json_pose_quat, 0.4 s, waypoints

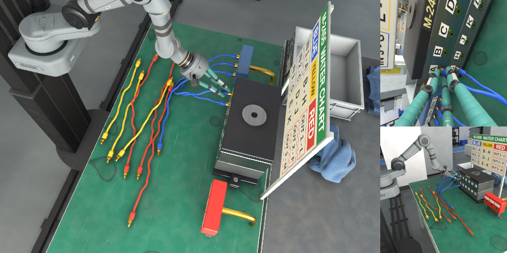R 746 55 154, 80 -1 -60, -32 -86 -41, 21. Base. Camera 717 -647 1081, -6 48 -88, 97 23 6
{"arm": {"position": [0.746, 0.055, 0.154], "rotation": [0.115, -0.862, 0.241, -0.431], "gripper": 0.021}, "base": [0.000, 0.000, 0.000]}

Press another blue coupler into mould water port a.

{"arm": {"position": [0.766, 0.056, 0.157], "rotation": [0.121, -0.858, 0.235, -0.442], "gripper": 0.010}}
